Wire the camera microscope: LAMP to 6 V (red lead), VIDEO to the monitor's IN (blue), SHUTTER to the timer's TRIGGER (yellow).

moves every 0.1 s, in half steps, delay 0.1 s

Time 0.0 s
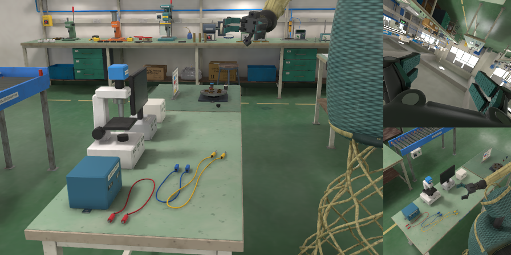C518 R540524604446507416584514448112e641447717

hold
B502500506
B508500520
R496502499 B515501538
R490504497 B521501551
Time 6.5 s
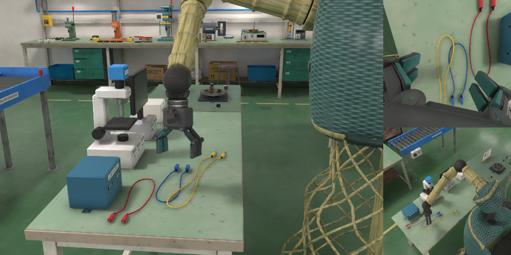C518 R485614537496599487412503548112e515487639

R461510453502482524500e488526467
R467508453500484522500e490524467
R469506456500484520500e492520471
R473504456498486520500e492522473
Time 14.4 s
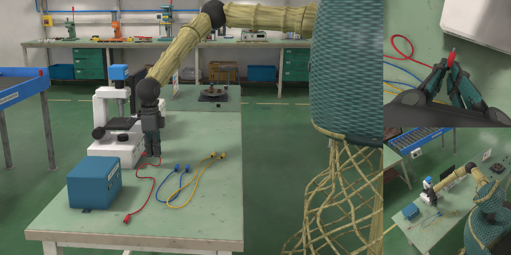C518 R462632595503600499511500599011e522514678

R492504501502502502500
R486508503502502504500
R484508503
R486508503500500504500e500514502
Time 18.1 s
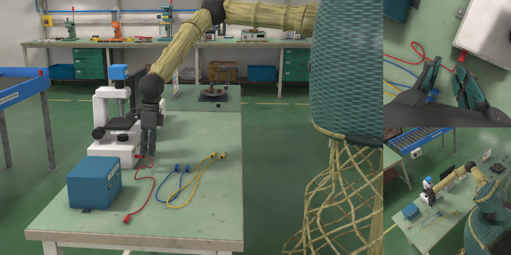C518 R458625584483598496492503600036e521508674

R496500367503438534500e470494423
R494504365508438527500e467500409
R494506363511438519500e468500397
R494506365513438513500e470500387
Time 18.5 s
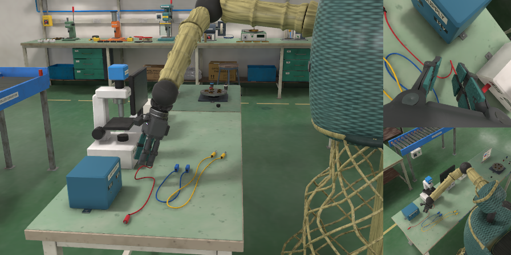C518 R457625560465593488454494589036e516508660

R494506365515438509500e475504384
R494504365518438505500e481508384
R496508371516440503500e486512389
R497510383514446505500e491520401
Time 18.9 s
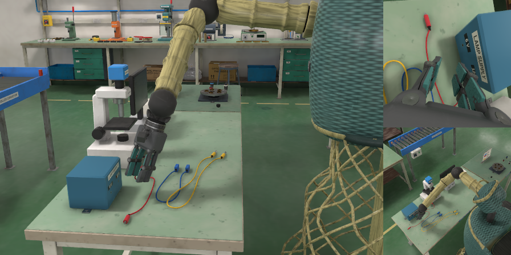C518 R456627527467593482417480552036e510509629

R497512408512458507500e496524421
R499514434508470507500e498522442
R499516464504482504500e499518464
R499514484502492502500e499512482
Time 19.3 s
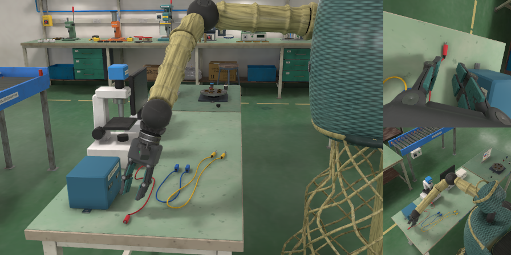C518 R455630508469593480407474524036e509514615

R498508496e500506496
R500504500
hold
R500500500
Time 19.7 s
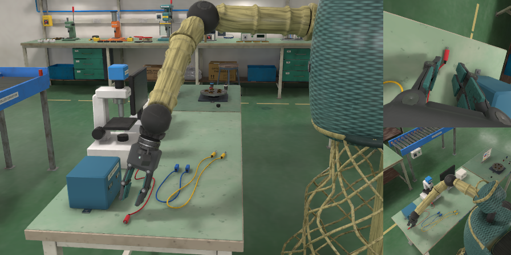C518 R455632507468593480406473522036e509515615

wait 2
R500502498502500496500
R498506498507498492500
R494510494513496485500
R491514491520496477500
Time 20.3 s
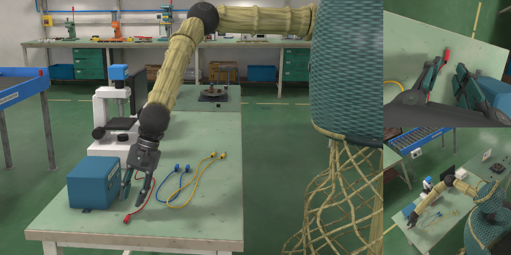C518 R455632507471594482406475521036e509516613

R489522489524496472500
R489526487524496470500
R493526487522496476500
R495524492515496481500
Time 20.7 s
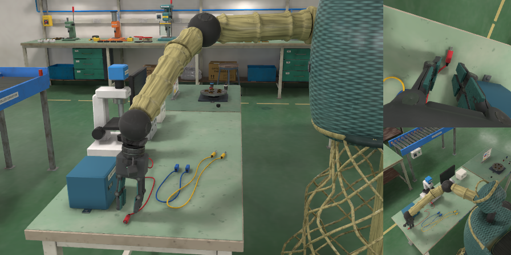C518 R452638505494600499401494515036e511529597

R498520496509498489500e509542465
R498514498
R500510500
R500506502502500500464
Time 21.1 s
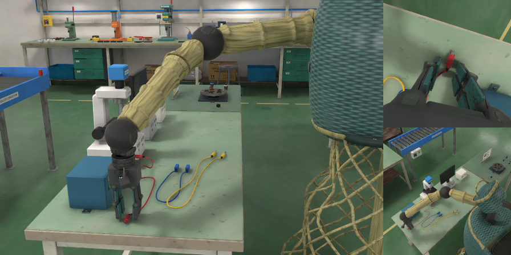C518 R452641504501600505401500513036e512535592

hold
hold
hold
hold
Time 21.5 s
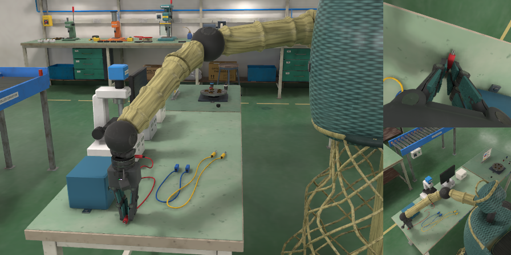C518 R452642504501600506401500513012e512535592

hold
R500494500
R500486500498500502500
R502472500498504504500
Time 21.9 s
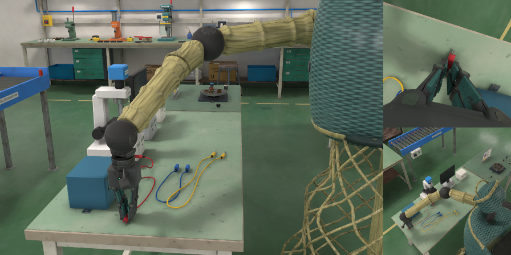C518 R452641504501600506401500513011e512535592

R502462504494510506500
R501460510487524515500e488448553
R503464516478538522500
R504474520474550522500e491440570
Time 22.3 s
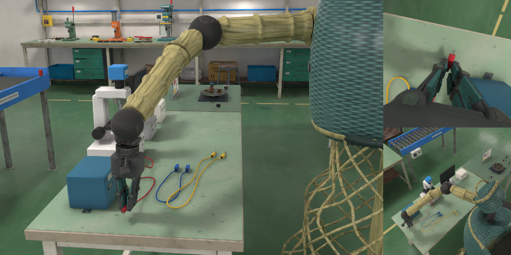C518 R452633506489599497405491531011e510523602

R504484524472558520500e495450564
R506494525473564514500
R508498529474572504500
R508500533479578492500e500482530
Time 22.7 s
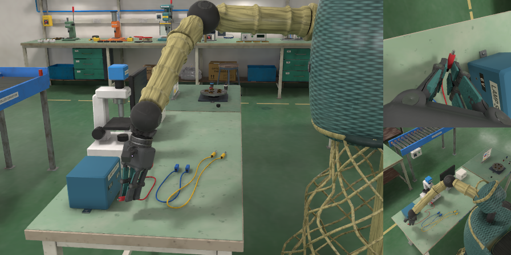C518 R453631511475596486432493573011e509512613

R509500535483580483500e498500528
R510500533494578471500e499514518
R506502531503574462500e498526500
R500502526509562461500e499534490
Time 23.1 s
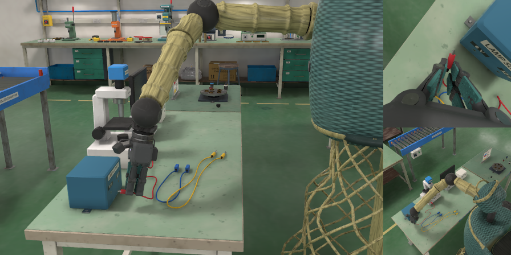C518 R455631519487599492484506599011e509514617

R494498522511548467500e498534480
R493500516510532477500
R489498507505516488500
R490498501502506496500
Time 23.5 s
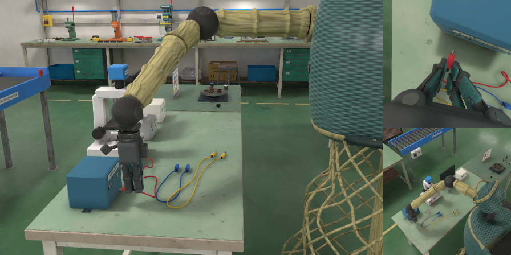C518 R453631522504600499510501599011e509520614

R492500499
hold
hold
hold
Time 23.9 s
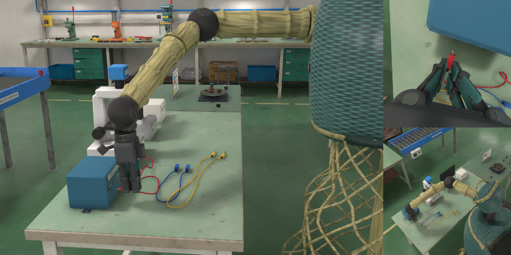C518 R452631522505600499511500599011e509520613

hold
R492504501
R486508503
R484510501
R484508501
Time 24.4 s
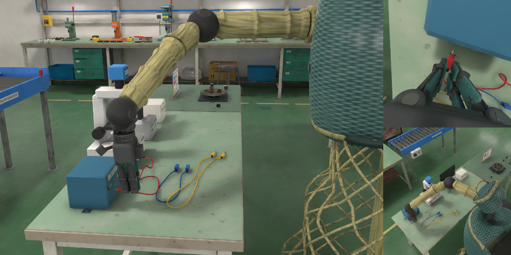C518 R450632523505600499511500599011e509522612

R488508501
R488506501
R490504499
R490500499
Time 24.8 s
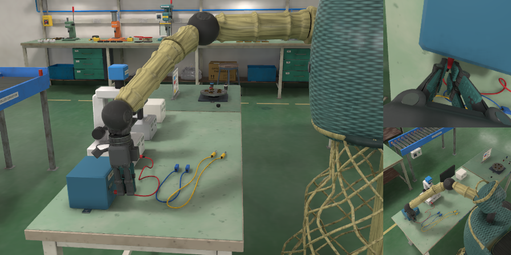C518 R447634523505600499511500599011e509524610

R486500501
R482500503
R478498504500500504500
R472500504500500506500
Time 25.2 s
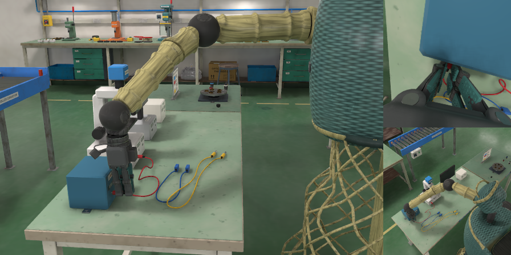C518 R447634522506600500511500599011e509525609

R465500505501500508500e500508496
R462500505e498504498
Re498498500
R467500506
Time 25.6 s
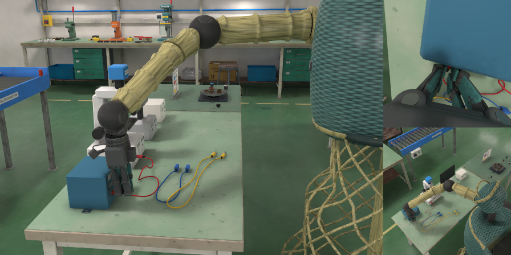C518 R445634523506600500512499599011e509527608

hold
hold
R467500506
R463500507
hold
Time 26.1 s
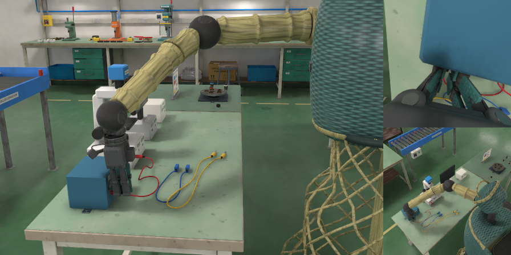C518 R445634523506600500511499599011e509527607

hold
hold
R482500505497500508500
R498500502498500506500
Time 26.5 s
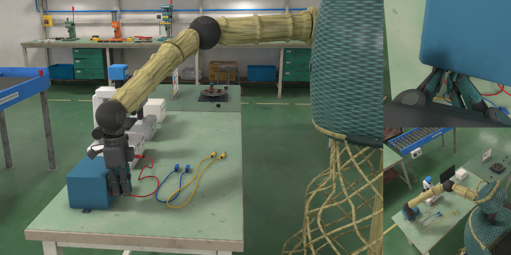C518 R445634523507600500511499599011e509528607

R502498502500500504500
hold
R500498502
hold
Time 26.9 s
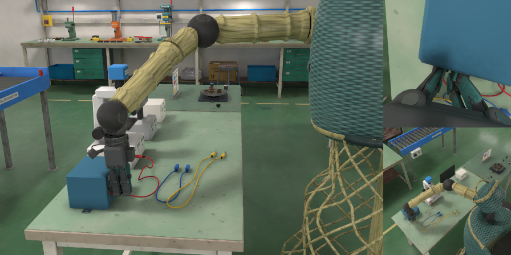C518 R445634523506600499511500599011e509526609

R500498502500500502524
hold
hold
R502494500
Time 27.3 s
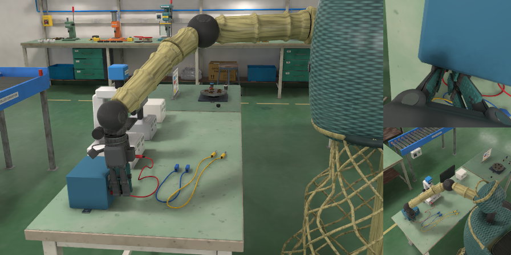C518 R445634523505600499511500599034e509525609

R506486500
R514476503500504504500e498474520
R525468512497510510500e499452542
R538466531492524521500e503420572
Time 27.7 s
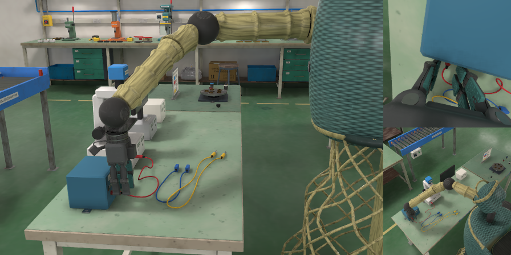C518 R447630523503600499513501599036e509519614

R546468552486538529500
R550478560484542527500
R546488562482542521500e516416557
R544496559483544517500e516432547
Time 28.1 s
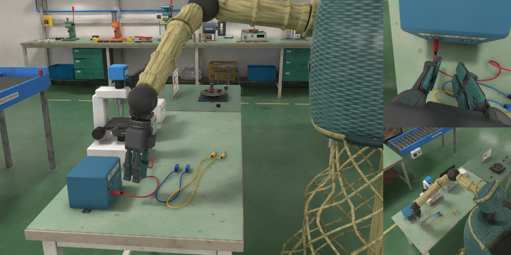C518 R457624534481598491538516591036e511498629

R549498570483550511500e518448557
R556500582484556503500e515488591
R561502593482564499500e518506612
R567504601482570495500e522506606
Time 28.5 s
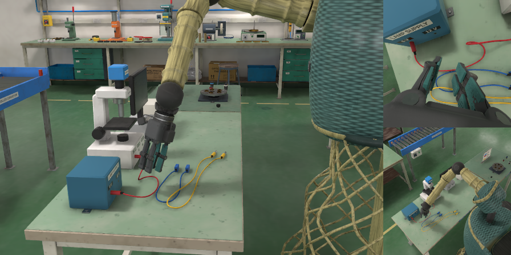C518 R468624550470595488568530567036e515492647

R565504593487566491500e525502596
R545502564491546491500
R527504540494530494500
R522506530496524494500e510530549
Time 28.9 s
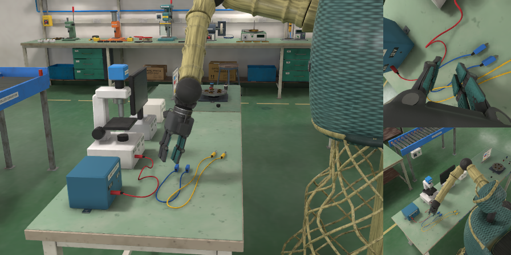C518 R479624567470595490589531534036e519493661

R522504528496522496500e518580586
R524504530496522496500e528626610
R522506532496522498500e538654607
R518508529496520500500
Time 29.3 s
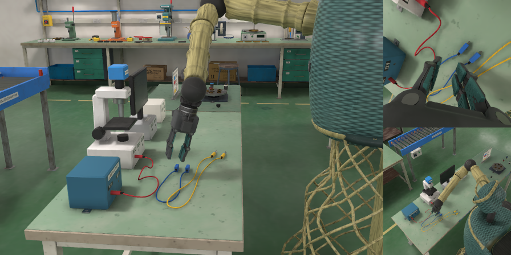C518 R485625574472596492595529515036e525517684

R516510525496518500500e552658576
R514508521496516500500e559660567
R514516523496514500500e553630546
R507518517498508502500e531572520
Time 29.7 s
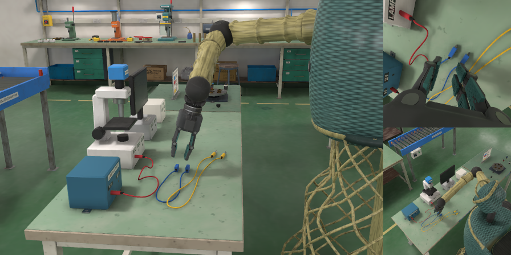C518 R488626579472596493596528503036e534540695

R502512502e512532505
hold
R500502498
hold
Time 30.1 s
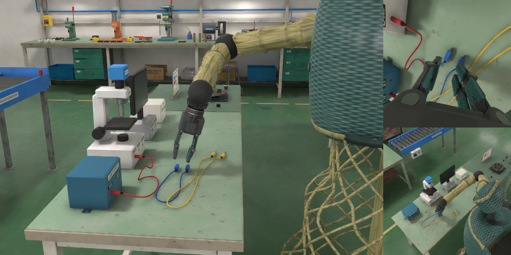C518 R489629581471595493596529499036e538550698

hold
hold
hold
hold
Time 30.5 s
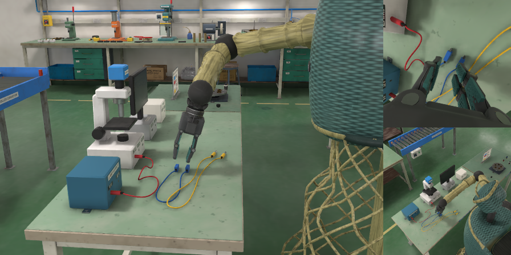C518 R489629581471595493596529499036e538550698

R500500498498502496490
R500502498499504488500
R500506496498506478500
R500508494498506470500
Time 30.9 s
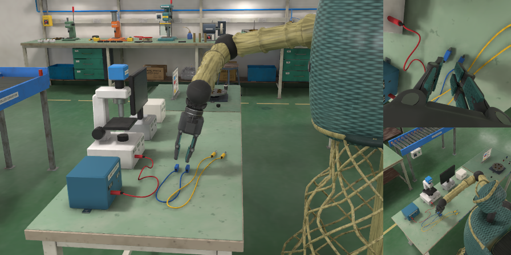C518 R489630581475597493597525498025e537550698

R501510492497508460500e486510477
R501512492497510454500e484518471
R501512492497512454500e484522469
R501512490497510456500e483522465
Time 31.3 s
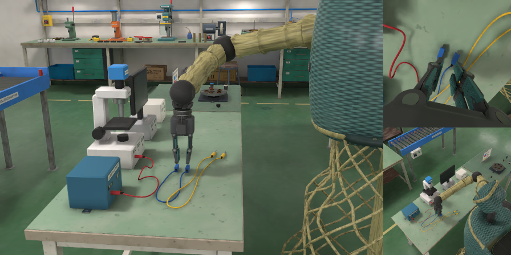C518 R489632579507599491599492490026e533553691

R499514492499508464500e486522469
R500514494500506474500e490522473
R502514498501502486500
R500510500500500494500
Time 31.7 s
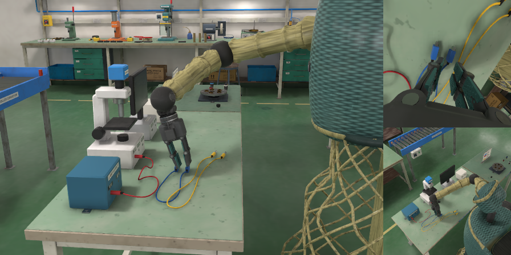C518 R489635578530595489594468485026e531557686

R500506500
R498504500500500502500
R490502501501500508500
R482502505503500516500
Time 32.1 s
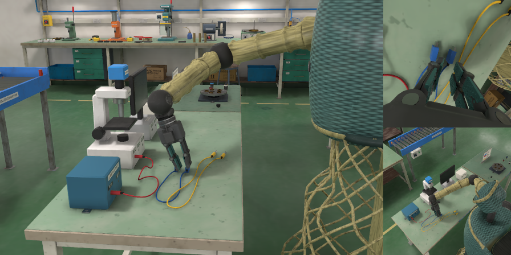C518 R488637578531595490594468485026e531557685

R478502504504500528500e501484510
R478504502505500536500e505486514
R482506503507500539500e505488514
R486508501507500539500e505488514
